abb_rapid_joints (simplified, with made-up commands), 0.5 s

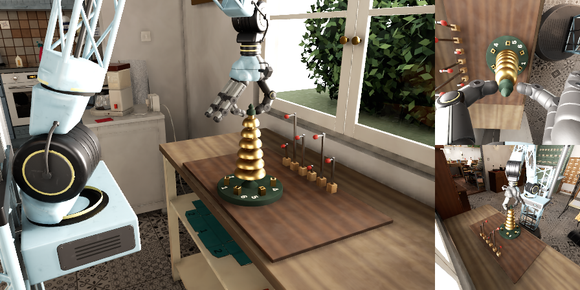R joints 23 15 42 111 -12 58 -151, 604 127 273, 1 0 -100, -100 8 -1, 34, tips 0 -30 158, 30 122 159, 0 27 160, -30 123 158. Torso joints 420. Base. Camera 41 -703 529, 45 83 -33, 88 -48 -2
MoveAbsJ [22.7,15.1,41.9,110.6,-12.2,58.4,-150.9], v10, fine, tool0;
g_MoveTo 34.2;
Set_thumb [0.0,-30.1,157.7];
Set_index [30.3,122.4,159.1];
Set_middle [0.0,27.4,160.4];
Set_ring [-30.3,123.3,158.3];
Set_torso [420.3];
Set_base [0.0,0.0,0.0];

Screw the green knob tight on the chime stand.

MoveAbsJ [24.9,15.6,44.5,110.6,-13.2,58.6,-164.8], v30, fine, tool0;
g_MoveTo 34.4;
Set_thumb [0.0,-30.0,157.8];
Set_index [30.3,125.6,155.9];
Set_middle [0.0,27.8,160.1];
Set_ring [-30.3,125.2,156.5];
Set_base [-0.1,0.0,0.0];
